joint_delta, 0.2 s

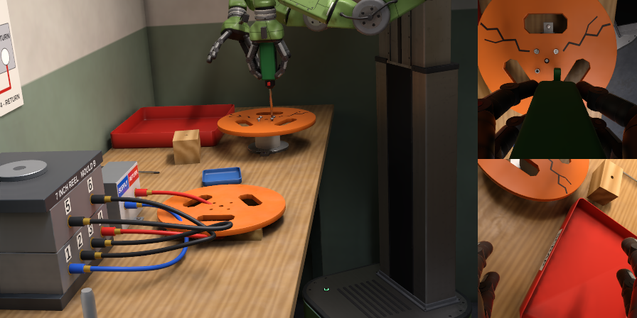R joints 53 -44 74 80 145 162 67, 341 -319 213, 32 47 -82, 94 -3 34, 126, tips 18 -74 147, 18 74 147, -18 74 147, -18 -74 147. L joints -38 -38 86 68 69 -157 75, 344 -14 225, -1 -1 -100, -85 53 1, 35, tips 19 25 146, 18 -26 146, -18 -25 146, -18 24 146. Torso joints 808. Base. Camera 1109 1875 617, -31 -90 -30, -93 35 -7

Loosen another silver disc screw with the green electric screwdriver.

R501500499500500499499500 L483498516485500501516485t499464482i500549471m500548471r500453472 B500500500
